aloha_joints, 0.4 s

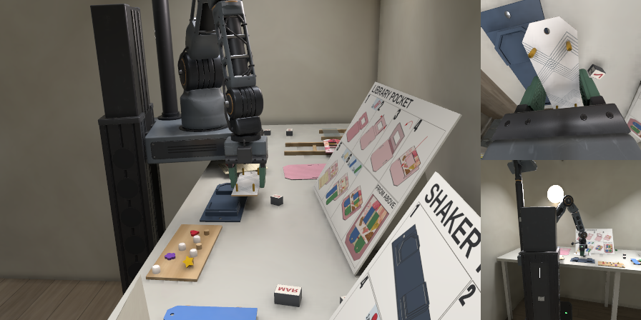R joints 72 30 129 1 21 -153, 168 -324 53, 1 0 -100, 99 -17 1, 57. Torso joints 525. Base. Camera 120 -1320 401, 3 96 -28, 100 -5 -5
[1.253, 0.518, 2.257, 0.016, 0.363, -2.666, 0.60, 0.525, 0.000, 0.000, 0.000]

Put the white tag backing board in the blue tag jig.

[1.277, 0.499, 2.311, 0.017, 0.329, -2.692, 0.50, 0.525, 0.000, 0.000, 0.000]
